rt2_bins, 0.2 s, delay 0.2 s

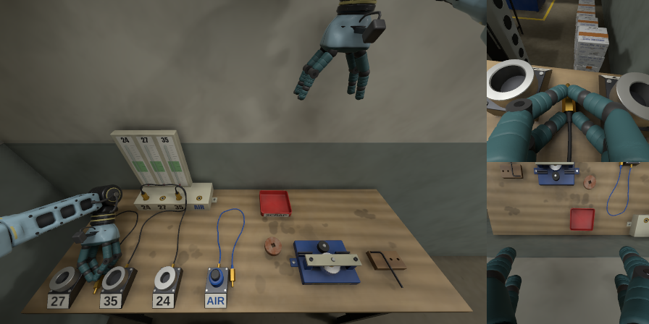R 532 -204 457, 0 0 -100, 0 100 0, 112, tips 19 -66 131, 19 66 131, -19 66 131, -19 -66 131. L 287 419 28, -80 -9 -59, -12 99 1, 0, tips 18 6 132, 19 -7 132, -19 -9 132, -19 13 132. Base. Camera 138 0 581, 75 -1 -66, -1 -100 0

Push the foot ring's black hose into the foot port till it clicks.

0 128 128 128 128 128 128 0 128 128 128 128 128 128 128 128 128 128 128 128 134 129 142 130 108 128 254 128 128 128 128 128 128 128 128 128 128 128 128 128 128 128
